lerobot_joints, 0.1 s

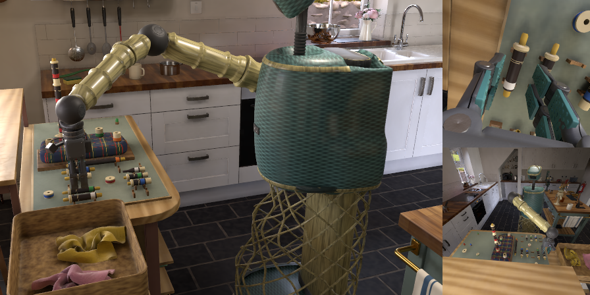R joints 114 0 55 69 127 70 49, 838 172 95, 0 0 -100, 11 -99 0, 41. Torso joints 588. Base. Camera 724 1599 741, -22 -91 -36, -97 23 1
{"j1.pos": 114.0, "j2.pos": -0.4, "j3.pos": 55.5, "j4.pos": 69.1, "j5.pos": 127.0, "j6.pos": 70.4, "j7.pos": 48.7, "grip.pos": 37, "t1.pos": 588.5, "forward.pos": 0.0, "left.pos": 0.0, "turn_left.pos": 0.0}

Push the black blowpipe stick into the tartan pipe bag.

{"j1.pos": 113.8, "j2.pos": -0.4, "j3.pos": 55.4, "j4.pos": 69.2, "j5.pos": 126.9, "j6.pos": 70.1, "j7.pos": 48.8, "grip.pos": 37, "t1.pos": 588.3, "forward.pos": 0.0, "left.pos": 0.0, "turn_left.pos": 0.0}
